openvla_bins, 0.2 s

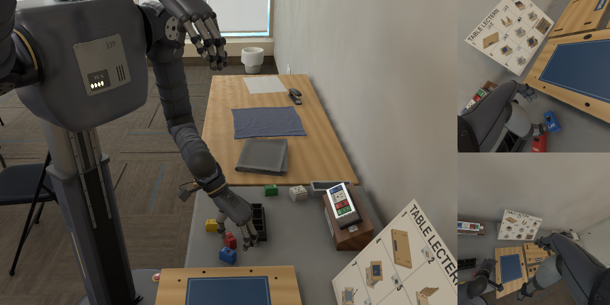R -58 -186 737, 2 87 50, 79 29 -54, 96, tips 15 -12 123, 21 106 124, 4 106 125, -13 107 122, -28 104 102. L 16 229 998, 3 87 50, -85 -25 47, 56, tips 15 -11 124, 24 -82 125, 7 -82 125, -10 -40 66, -21 -39 59. Base. Camera 1517, -2 -87 -50

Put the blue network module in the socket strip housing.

128 128 128 128 128 128 255 128 128 128 128 128 128 128 128 128 128 128 128 128 128 128 119 135 135 128 130 129 148 128 128 128 128 128 128 128 128 128 128 128 128 128 128 128 128 128 128
